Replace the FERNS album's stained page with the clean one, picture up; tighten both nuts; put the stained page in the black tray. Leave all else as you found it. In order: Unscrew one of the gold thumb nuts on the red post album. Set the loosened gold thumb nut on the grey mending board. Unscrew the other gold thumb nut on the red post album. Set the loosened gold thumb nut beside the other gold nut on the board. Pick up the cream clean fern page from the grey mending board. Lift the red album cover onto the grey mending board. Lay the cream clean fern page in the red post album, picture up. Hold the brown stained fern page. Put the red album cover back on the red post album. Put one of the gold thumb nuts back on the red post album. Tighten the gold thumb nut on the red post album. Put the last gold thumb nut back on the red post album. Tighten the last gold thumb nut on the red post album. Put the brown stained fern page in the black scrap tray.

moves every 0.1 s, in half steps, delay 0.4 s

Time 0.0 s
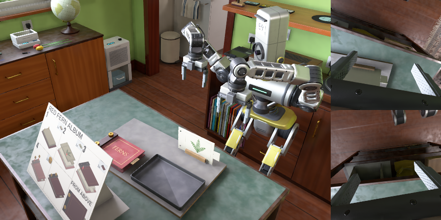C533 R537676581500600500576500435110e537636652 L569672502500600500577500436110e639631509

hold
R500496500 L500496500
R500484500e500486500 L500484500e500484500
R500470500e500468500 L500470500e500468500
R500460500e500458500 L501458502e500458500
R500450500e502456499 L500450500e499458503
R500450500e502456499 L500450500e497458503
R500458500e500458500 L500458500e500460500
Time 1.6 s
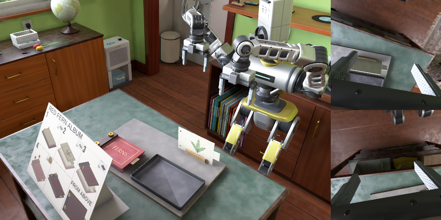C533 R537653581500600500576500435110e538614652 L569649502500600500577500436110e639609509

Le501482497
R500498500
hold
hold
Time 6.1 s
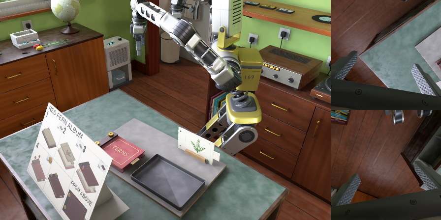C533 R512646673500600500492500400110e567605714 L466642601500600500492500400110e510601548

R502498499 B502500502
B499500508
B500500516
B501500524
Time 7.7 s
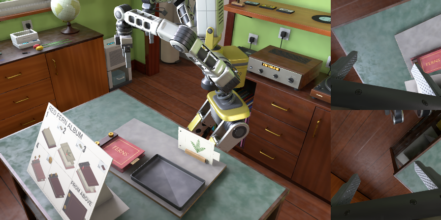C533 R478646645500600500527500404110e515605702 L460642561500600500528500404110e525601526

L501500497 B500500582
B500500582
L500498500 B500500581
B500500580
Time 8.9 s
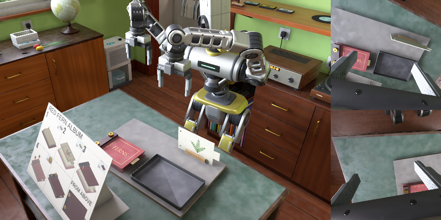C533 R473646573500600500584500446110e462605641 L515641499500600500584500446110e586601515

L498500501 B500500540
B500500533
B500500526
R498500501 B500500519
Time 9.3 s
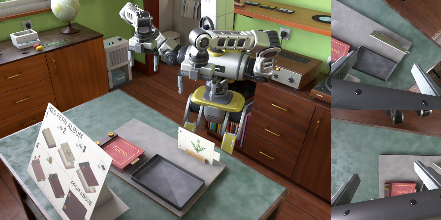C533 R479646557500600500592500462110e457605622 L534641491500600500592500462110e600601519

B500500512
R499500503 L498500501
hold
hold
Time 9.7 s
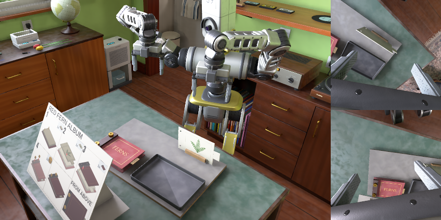C533 R484646548500600500596500471110e456605613 L544641488500600500596500471110e607601522

hold
hold
hold
R494500500500504500500
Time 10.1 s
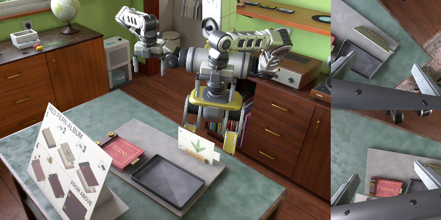C533 R484646548500600500596500472110e456605612 L545641488500600500596500472110e607601522

R487498500497510499500
R479496501495518497500
R470496504494526496500e495512523
R461496504494530496500e494514527
R455498504492536494500e491520530
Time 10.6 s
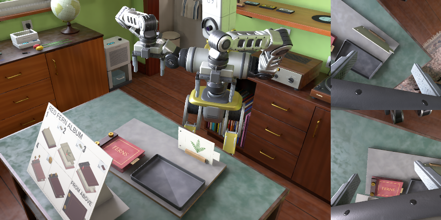C533 R483646547500600499595499469110e455606613 L545641488500600500596500472110e607601522

R447500507491542492500e488526533
R442502509492548490500e486532534
R439508512492552488500e486538534
R437514512493554485500e484544535
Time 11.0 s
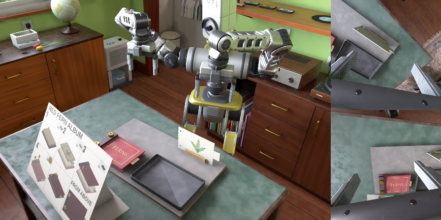C533 R475645548503600493585494448110e453609619 L545641488500600500596500472110e607601522

R435520513494556481500e484548528
R434526511495558478500e483554525
R437536508497560478500
R444544503501558477500
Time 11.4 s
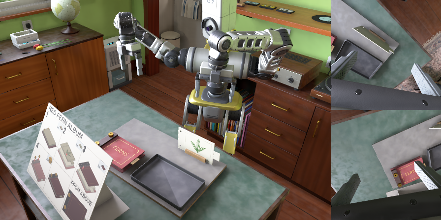C533 R461647551509598485557482420110e450618626 L545641488500600500596500472110e607601522

R451550499505556475500e482558504
R458556493508556474500e481562494
R463562485510552473500e482560485
R473564475513548475500e482560476
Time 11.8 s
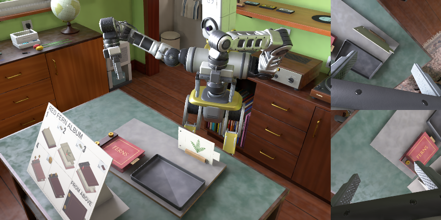C533 R448654552518595476513474404110e446631630 L545641488500600500596500472110e607601522

R483564468515546476500e481556466
R491562461517544480500
R498558456520540485500e486544452
R505552452522536489500e488534445 Le502496499
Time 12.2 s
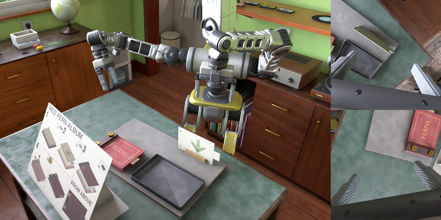C533 R440668549528593474469483406110e442645627 L545641488500600500596500472110e607601522

R509546449522534491500e490522442
R512540446524534496500e492514437
R512534448523530501500e495504439
R512524452521528506500e498496444
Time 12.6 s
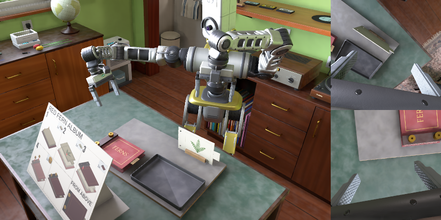C533 R439680540532592479441502419110e439654617 L545641488500600500596500472110e607600522

R508516455518528511500e499490446
R506512460517526513500e502486449
R503504463515524514500e504482454 Le500500500
R500500466513524515500e505478458 Le500502500
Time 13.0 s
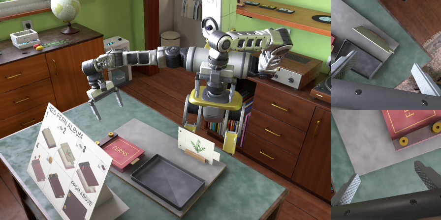C533 R442688528529595488424515437110e438655603 L545641488500600500596500472110e607600522

R499496471509522516500e507478464
R496494476507520516500e507480468
R496492480507516515500e507478477
R495492485504514513500e506480479
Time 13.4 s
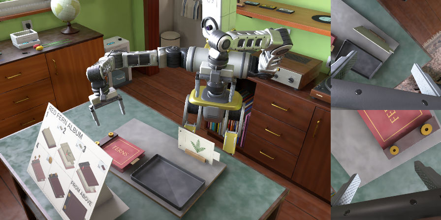C533 R442689520517598495411513455110e439652592 L545641488500600500596500472110e607600522

R494492487504512511500e506482485
R495494491503508510500
R496494495502506506500
hold
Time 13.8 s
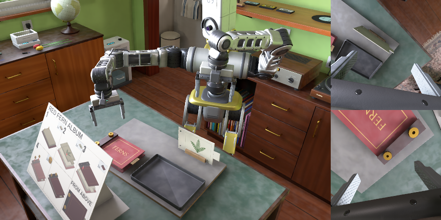C533 R441687515505600499405504468110e441647586 L545641488500600500596500472110e607601522

hold
hold
R500502500500514500460
R500504500500532500460
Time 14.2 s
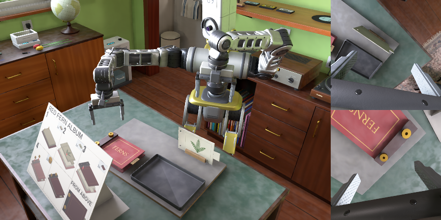C533 R441686514500600500404500473110e441645584 L545641488500600500596500472110e607601522

R500506500500556500460
R500506500500580500460
R500508500500594500500
R500510500500600500500
R500510500500602500500e499498504
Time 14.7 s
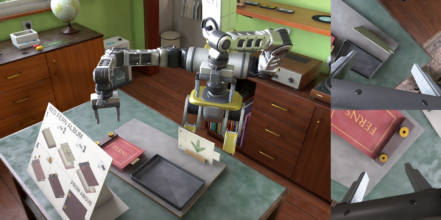C533 R441687514500600500401500490055e441646584 L545641488500600500596500472110e607601522

R500508500500602500500e499496504
R502508499500602500500e500496500
R500510500500602500500e499504498
R500508500500600500500e499504498
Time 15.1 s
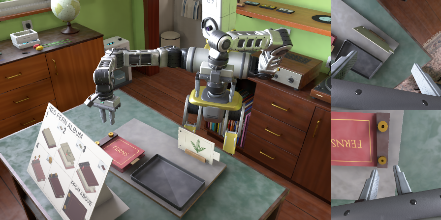C533 R441689514500600500419500558030e441646585 L545641488500600500596500472110e607601522

R500510500500600500500
R500508500500602500500
R500508500500602500500
R500508500500598500500
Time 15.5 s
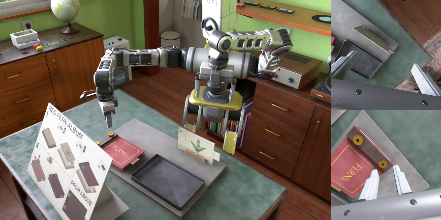C533 R441691514500600500483500598030e441646585 L545641488500600500596500472110e607601522

R500508500502588499500
R500506500502566499500
R500504500500544500500
R500502500500522500500
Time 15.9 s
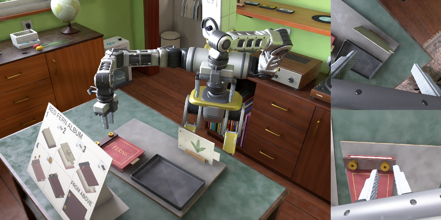C533 R441693514500600500556500583030e441647585 L545641488500600500596500472110e607601522

hold
hold
R503514497
R506530492e501502497
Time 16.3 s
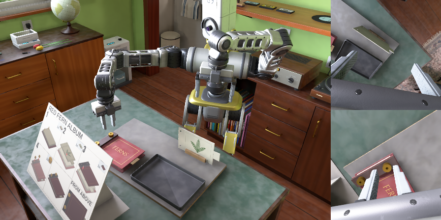C533 R441694514500600500586500550030e441647585 L545641488500600500596500472110e607601522

R508538491
R506536492
R503530497
R500518500
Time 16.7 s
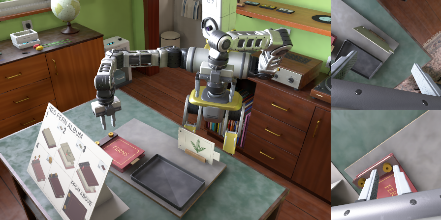C533 R441696513500600500587500550030e441648585 L545641488500600500596500472110e607601522

R500510500
R500502500498500501483
R500500500
R500498500500500500500
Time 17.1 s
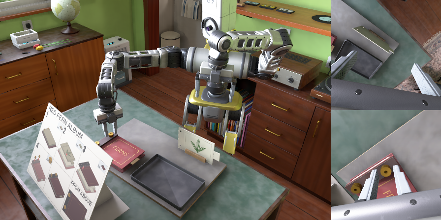C533 R442703512500600500587500550030e441650584 L545641488500600500596500472110e607601522

hold
R500500500500492500500
R500500500500450500493
R500500500500406500504
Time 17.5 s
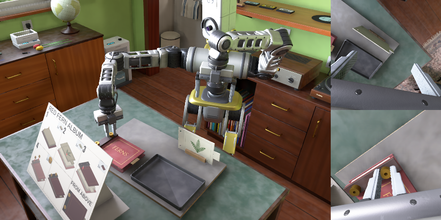C533 R442704512500600500587500550019e441650584 L545641488500600500596500472110e607601522

R500500500500386500500
R500500500500382500500
R500500500500382500500e501494502
R500500500500384500500
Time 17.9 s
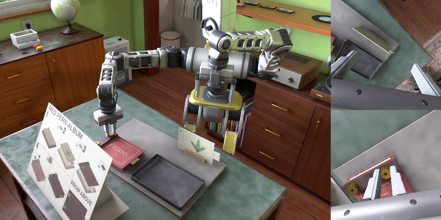C533 R442704512500600500571500571019e441650584 L545641488500600500596500472110e607601522

R500498500500384500500
R500498500500382500500
R500500500500382500500
R500500500500382500507
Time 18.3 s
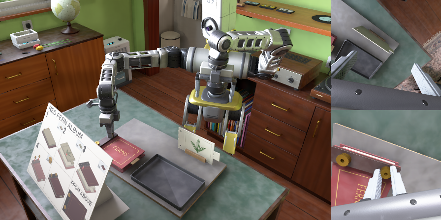C533 R442704512500600500490500599019e441650584 L545642488500600500596500472110e607601522

R500500500500382500500
R500500500500382500500e500498500
R500500500500382500500
R500500500500382500500
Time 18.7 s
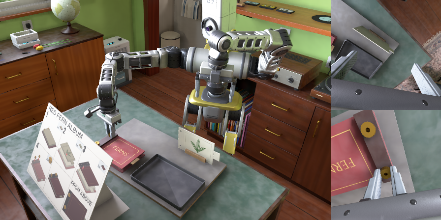C533 R442704512500600500416500554019e441651584 L545641488500600500596500472110e607601522

R500500500500384500500
R500500500500384500500
R500500500500382500500e501496502
R500500500500382500500
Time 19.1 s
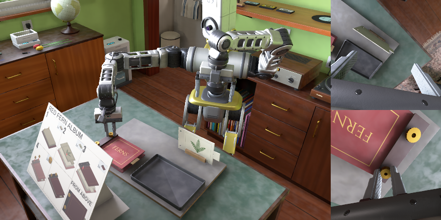C533 R442704512500600500405500468019e441651584 L545641488500600500596500472110e607600522

R500500500500382500500
R500500500500382500500
R500498500500382500500
R500498500500382500500
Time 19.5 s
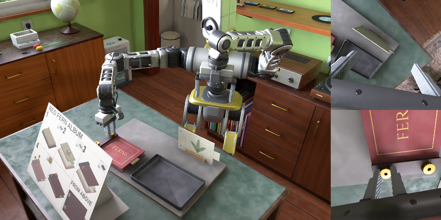C533 R442704512500600500466500406019e441650584 L546642488500600500596500472110e607601522

R500500500500382500500e501494502
R500500500500392500511
R500500500500432500500
hold
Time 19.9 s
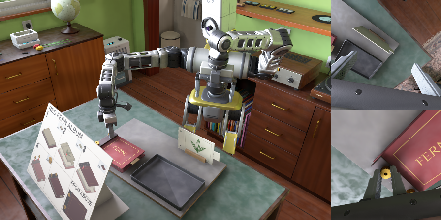C533 R442704512500600500552500415019e441651584 L545641488500600500596500472110e607601522

R500500500
R500500500500508500500
R500500500500550500500
R500500500500594500500
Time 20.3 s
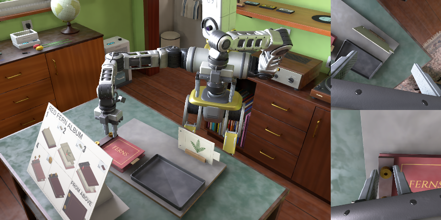C533 R442704512500600500593500462030e441650584 L545641488500600500596500472110e607601522

R500500500500614500500
R500500500500618500500
R500500500500618500500
R500500500500618500500e501494502
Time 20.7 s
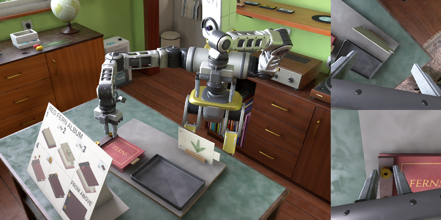C533 R442704512500600500580500440030e441651584 L545641488500600500596500472110e607601522

R500500500500618500500
R500498500500616500500
R500500500500616500500
R500500500500618500500
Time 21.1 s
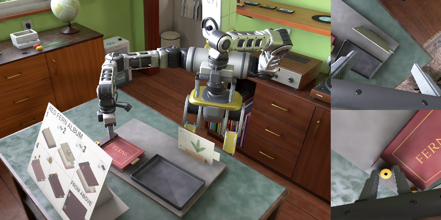C533 R442704512500600500503500400030e441651584 L545641488500600500596500472110e607601522

R500500500500618500500
R500500500500618500500e501492502
R500500500500618500500
R500500500500616500500
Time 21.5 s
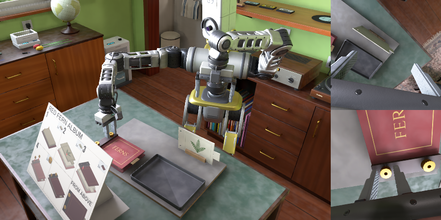C533 R442703512500600500424500435030e441651584 L545641488500600500596500472110e607601522

R500500500500616500500
R500500500500618500500
R500500500500618500500
R500500500500618500500
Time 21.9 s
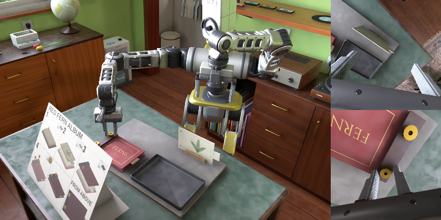C533 R442703512500600500402500519030e441650584 L545641488500600500596500472110e607601522

R500500500500618500500e500496500
R500500500500618500500
R500500500500616500500
R500500500500616500500
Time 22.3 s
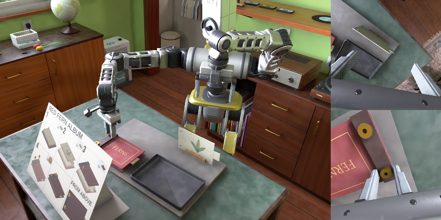C533 R442703512500600500453500588030e441651584 L545641488500600500596500472110e607601522

R500500500500618500500
R500500500502610499500e501496497
R500500500502568499500
R500500500500524500500
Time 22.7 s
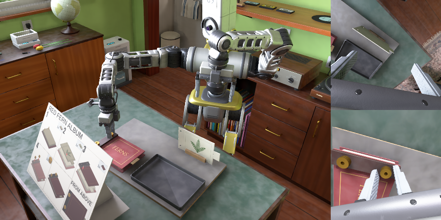C533 R442703512500600500539500592030e441650584 L545641488500600500596500472110e607600522

hold
hold
R500500500500498500486
hold
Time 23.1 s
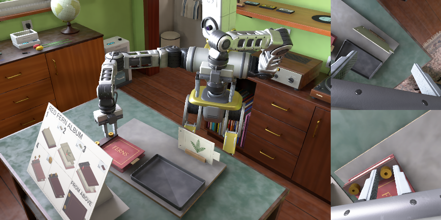C533 R442703512500600500587500550030e441650584 L545641488500600500596500472110e607600522

hold
hold
R500500500500492500500
R500500500500450500500
